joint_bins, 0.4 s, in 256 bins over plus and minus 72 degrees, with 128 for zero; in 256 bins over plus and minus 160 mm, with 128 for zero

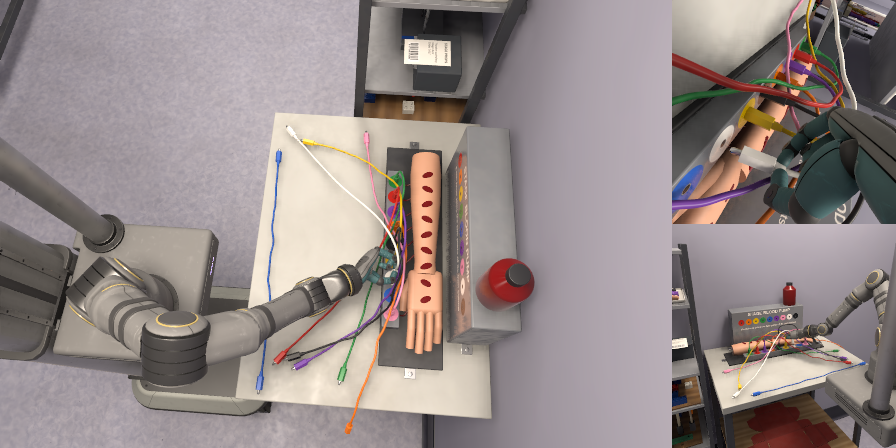R joints 33 49 43 116 147 35 93, 590 122 905, 90 -10 -43, 13 99 4, 0, tips 14 31 91, 16 46 92, 6 38 53. Torso joints 552. Base. Camera 482 -152 1901, -3 35 -94, 100 7 -1

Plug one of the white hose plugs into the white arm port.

130 133 128 127 120 132 129 0 128 128 128 128 128 128 128 128 128 128 128 128 128
